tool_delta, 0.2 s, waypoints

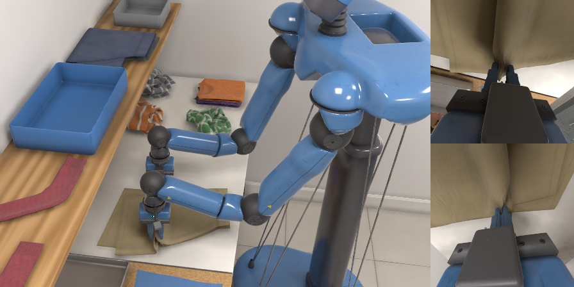R -171 1271 1376, -1 100 0, -100 -1 -1, 4. L -168 1274 1152, 0 100 0, 100 0 1, 21. Base. Camera 2083, 1 62 79, 100 -2 0

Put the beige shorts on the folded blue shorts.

R500500500500500500496 L501501503500500500517 B500500500
